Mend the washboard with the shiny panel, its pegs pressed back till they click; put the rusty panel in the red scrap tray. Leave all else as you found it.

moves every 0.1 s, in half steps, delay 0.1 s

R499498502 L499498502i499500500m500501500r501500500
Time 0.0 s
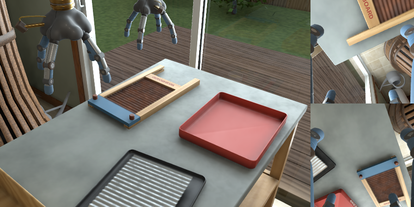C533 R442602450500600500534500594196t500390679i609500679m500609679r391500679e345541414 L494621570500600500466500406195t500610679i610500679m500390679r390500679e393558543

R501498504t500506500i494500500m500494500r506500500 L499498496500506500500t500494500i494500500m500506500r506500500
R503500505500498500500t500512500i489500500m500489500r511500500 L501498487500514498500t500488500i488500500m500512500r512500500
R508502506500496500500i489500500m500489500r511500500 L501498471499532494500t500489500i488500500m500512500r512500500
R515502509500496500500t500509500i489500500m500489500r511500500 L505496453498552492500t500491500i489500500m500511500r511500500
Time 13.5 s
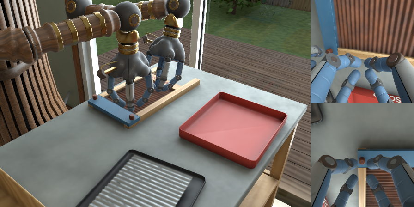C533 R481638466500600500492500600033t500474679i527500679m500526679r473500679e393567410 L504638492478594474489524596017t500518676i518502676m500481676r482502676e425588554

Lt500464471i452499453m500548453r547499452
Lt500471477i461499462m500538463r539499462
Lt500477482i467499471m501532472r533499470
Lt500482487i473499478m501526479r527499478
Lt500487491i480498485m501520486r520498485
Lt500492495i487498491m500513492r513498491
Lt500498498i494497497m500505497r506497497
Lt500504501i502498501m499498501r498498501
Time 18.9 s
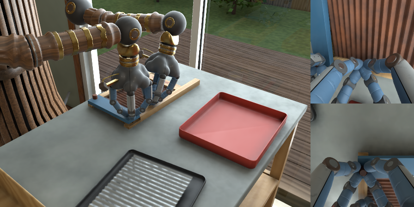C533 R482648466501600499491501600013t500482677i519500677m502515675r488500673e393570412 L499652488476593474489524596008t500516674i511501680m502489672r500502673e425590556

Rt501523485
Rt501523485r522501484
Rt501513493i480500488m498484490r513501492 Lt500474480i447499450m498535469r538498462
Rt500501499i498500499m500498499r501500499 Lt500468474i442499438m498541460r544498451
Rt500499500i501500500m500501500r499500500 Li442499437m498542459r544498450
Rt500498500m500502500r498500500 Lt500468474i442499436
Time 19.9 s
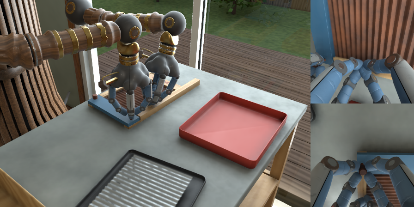C533 R481647466500600500492500600020t500478678i522500677m502518675r485499674e393570412 L499652488476593473489525596006t500515674i511501679m502490672r501502673e425590556

Rt500491501i509500501m498512503r486501504
Rt500495501m499508502r491500503
hold
Rt500499500r497500501
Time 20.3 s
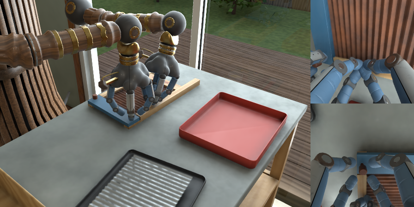C533 R481647466500600500492500600043t500468679i532500678m500531678r470500678e393570412 L499652488476593473489524596006t500515674i511501679m502490672r501502673e425590556

R500494502m500501500 L506520500
R500484502 L506508500
R494474506t500505500i496500500m499495500r505500500 L498492504e486502498
R478466520m499496500r505500500 L484470516e474510502
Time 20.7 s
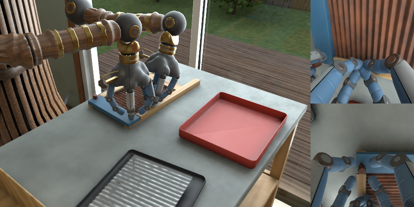C533 R481645466500600500492500600045t500468679i532500678m500532679r468500679e393569412 L500652488476594474489524596005t500514674i511501680m502490672r501502672e424591556

R454468538t500505500m500495500 L460456532t500510505i495499499m498493507r493498506e460524516
R434484556t500503499i497500499m500496498r504500498 L436468554e448540536
R424498564t500512494i483500492m500483491r517500491 L424484564m498495506r494498506e442546552
R424504566t500501500i500499500m500499500r501500500 L422494568m499501502e446546560
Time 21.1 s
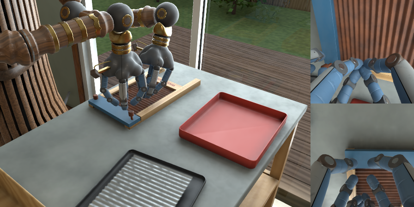C533 R471641475501600500492500600033t500474678i528500678m500526678r474500678e387571412 L490645496479594474489525596018t500522678i511500681m500484678r495501677e412599564

R436506556t500506497i491500496m500491496r510500496 L434496558m500505500
R456506538t500493504i507500505m500508505r491500505 L454498540
R478504520i504500503m500506503 L476498522m500506499
Rt500495503 Lm500507499
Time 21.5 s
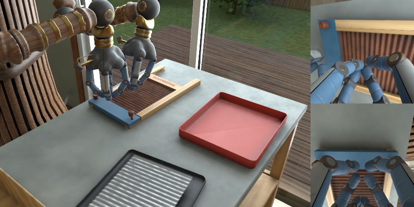C533 R459642485501600500492500600025t500477677i523500677m500521676r479500676e383573414 L478644507479594474489525596019t500524678i509500680m500485680r492501680e405606574

L498500502m500507499
Lm500508499
Lt500484492i473499482m500526482r526498482
R496498504 L496498504t500498501i497499499m500507498r502498499
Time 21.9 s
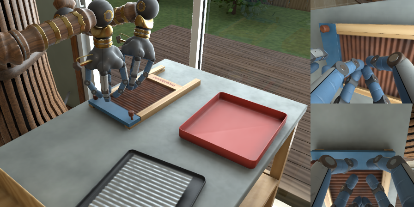C533 R459642485500600500492500600033t500473679i526500679m500526678r473500679e384573414 L478644507478594474489524596016t500524678i509501680m500488682r492502680e405606574

R490498510 L488496510t500498501m500505498
R482500516 L480496516t500500503i498497499
R478500520 L476498520t500496501
R476500520 L482496520t500495500e510518546
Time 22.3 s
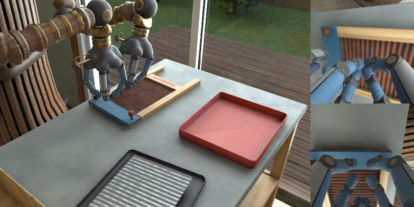C533 R456642487500600500492500600033t500473679i526500679m500526678r473500679e383574414 L475644509478594474489524596011t500519679i509502681m500488682r492502680e403608578

R474500522 L478494520t500494499e530524572
R464502532e498502500 L464498534t500493499e527530594
R452502544e516486488 L446498546e511528602
R456502538e518482488 L450498542t500493499r502499498e500518578
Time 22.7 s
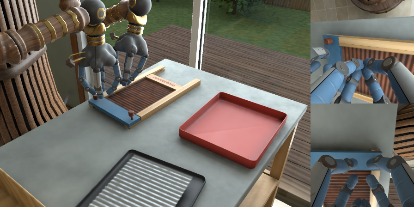C533 R450643493500600500492500600033t500473679i526500679m500526678r473500679e383573414 L469643515479594475489524597008t500515680i509501680m500488682r491501681e407614597

R470500524 L466498526t500492499e496508544
R484500512 L484498510t500492498i497500498
Lt500493496i492500496m501512494r508501496
Lr508501496
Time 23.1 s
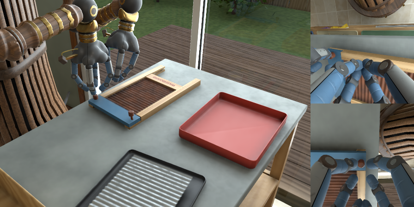C533 R444643498500600500492500600033t500473679i526500679m500526678r473500679e384573413 L463643519478594474489524596006t500512681i510499681m500487682r490499680e407615603

Lm500512494
Lm500511494
hold
R498504502 L498504504i493501496
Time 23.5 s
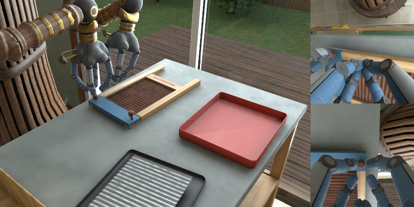C533 R444643498500600500492500600033t500473679i526500679m500526678r473500679e384573414 L463643519478594474489524596006t500513680i509500680m500487682r491500680e407615603

R500512500 L500512502
R502520500498502500500 L502522500500502500500m500510494r507501496
R502528502 L504530500
R500530502 L502534502500502500500t500494497
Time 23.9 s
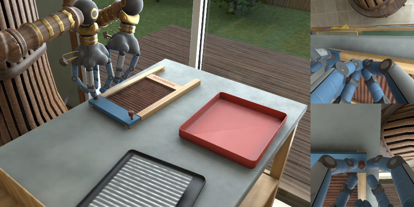C533 R445646497500600499493501600033t500473679i526500679m500526678r473500679e384573414 L463646519477594474490524597006t500513680i509500680m500487682r491500680e407615604

R498524502 L500532502i494502496m499510495
R498516502 L498526502r506501496
L498532502t500487492i481502487m499523485r519501487
L500534500t500478485i466502474m500539472r533502475
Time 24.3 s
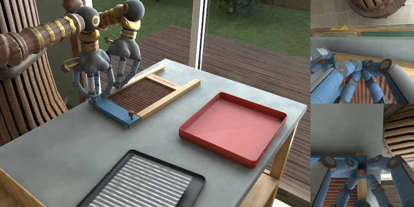C533 R445651498500600499493501600033t500473679i526500679m500526678r473500679e384574415 L464650520477594475491524597004t500510678i509498680m500486682r491498679e406615605

Rt500503499i498500500m500499500r502500500 L500534498t500473480i459503465m500547462r541503466
Rt500509500i493500500m500493500r508500500 Lt500474482
Rt500512500i488500500m500489500r512500500 Li460503467r540503468
R500500500t500511500i488500500m500488500r512500500 L498530496498500500500m499546463
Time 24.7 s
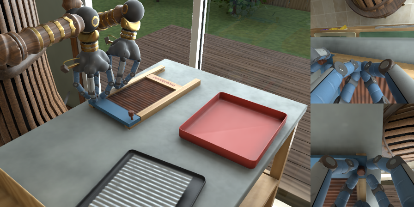C533 R445651498500600499493501600025t500479679i523500679m500524679r477500679e384574414 L464651520477594475491524597001t500507677i508497679m500487681r493497678e406615605

Rt500500499i494500500m500495500r506500500
Rt500498499i499500499m500495500r501500499 Li459503467m500547463
Rt500512493i486500491m500487492r515500491
Rt500524487i472501481m500474482r529501481 Lm500547464
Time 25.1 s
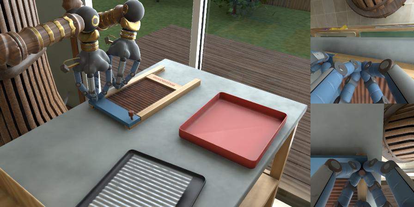C533 R445651498500600499493501600016t500481679i517499680m500516680r482499680e384574414 L464651520477594474491524597001t500508677i508497679m500487681r493497678e406615605

Rt500531480i461501470m500464471r540501470
Rt500529481i462500471
R500496504i463499472r538499471 Lm500547463
Ri463498472
R500494502t500528482r538498471
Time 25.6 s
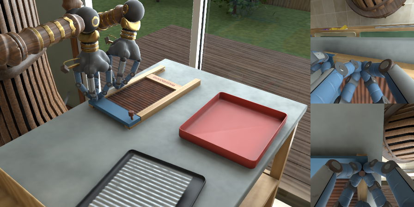C533 R445651497500600499493501600011t500484678i515501678m500515678r484501678e384574414 L464651520477594475491524597001t500508677i508498679m500487682r493497678e406615605

R500488502
R500482502
R498478504e494502500
R498476504
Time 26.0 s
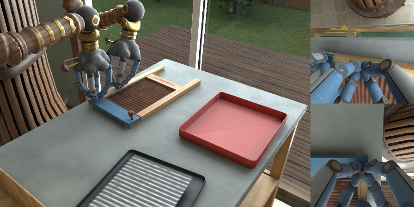C533 R445649497500600499493501600011t500484679i515501678m500515678r484501679e384574414 L464651520477594475491524597001t500508677i508498679m500487682r493497678e406615605

R500482502
hold
hold
hold
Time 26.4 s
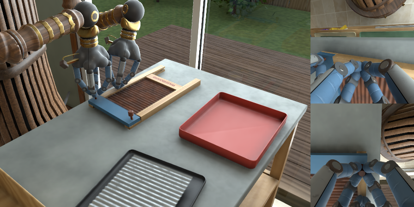C533 R445647498500600499493501600011t500485679i515501678m500515678r484501678e384574414 L464651520477594474491524597001t500508677i508498679m500487682r493497678e406615605

hold
hold
R502502500
hold
Ri463497472r538497471
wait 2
Rt500516490i478498486m500478486r523498486
Rt500502499i498500499m500498499r502500499
Rt500499500i501500500m500501500r499500500
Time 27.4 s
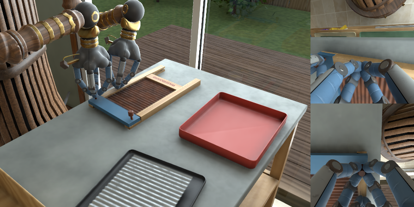C533 R445647498500600499493501600012t500484679i515500678m500515678r484501679e384574414 L464651520477594474491524597001t500508677i508498679m500487682r493497678e406615605

Rt500499500i501500500m500501500r499500500
Rt500498499i501500499m500501499r499500499
Rt500498499i502500499m500502499r498500499
Rt500492499i508500499m500508499r492500499
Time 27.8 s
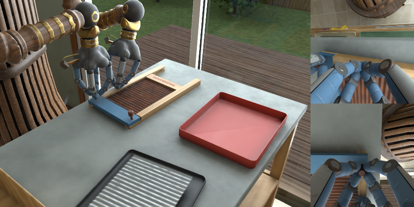C533 R445647498500600499493501600017t500481679i518501678m500518678r481501679e384574414 L464651520477594474491524597001t500508677i508498679m500487682r493497678e406615605

Rt500487500i515500500m500515500r486499500
Rt500488500m500514501r487499500
hold
Rm500504501
